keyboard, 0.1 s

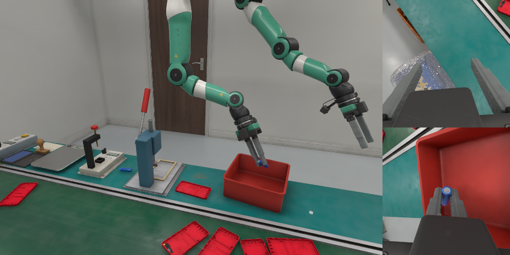R 252 401 693, 36 81 -46, -64 58 50, 13. L 603 317 690, 34 82 -46, -74 -7 -67, 80. Base. Camera 1274, 0 36 93, 100 0 0

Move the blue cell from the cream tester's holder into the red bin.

R> a1 f11 s5 i1 e1 j3 x13
